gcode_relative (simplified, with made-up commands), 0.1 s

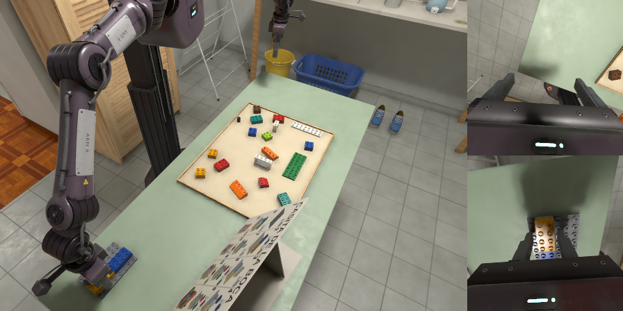R 90 -782 30, 0 0 -100, -95 33 0, 44. L 403 279 178, 0 0 -100, 0 -100 0, 110. Base. Camera 478 -962 795, -14 66 -74, 97 22 1

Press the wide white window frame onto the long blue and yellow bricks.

T1 G91 G1 X9.0 Y14.0 Z6.6
